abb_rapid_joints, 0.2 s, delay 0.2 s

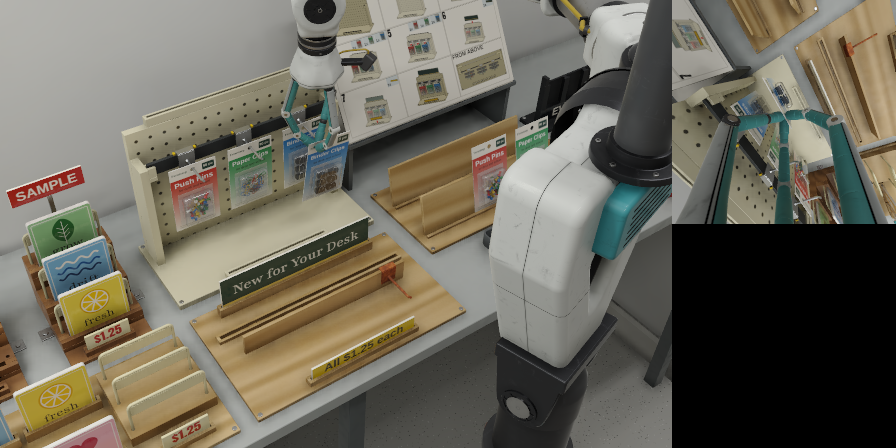R joints 87 46 -89 93 -99 89 123, 559 -201 214, 9 -8 -99, -24 96 -10, 0, tips 0 -4 199, 7 5 199, -5 3 199. Torso joints 501. Base. Camera -210 652 1048, 48 -57 -66, -76 -65 0
MoveAbsJ [87.4,46.1,-89.1,93.2,-99.2,88.8,122.8], vmax, fine, tool0;
g_MoveTo 0.0;
Set_thumb [0.0,-4.4,198.7];
Set_index [7.0,4.6,199.5];
Set_middle [-4.7,2.9,198.9];
Set_torso [501.1];
Set_base [0.0,0.0,0.0];

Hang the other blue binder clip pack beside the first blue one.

MoveAbsJ [87.2,44.8,-89.0,92.0,-99.5,88.4,122.8], vmax, fine, tool0;
Set_thumb [0.0,3.7,195.7];
Set_index [-4.1,-2.2,194.7];
Set_middle [4.7,-2.1,194.8];
Set_base [0.1,0.0,0.0];
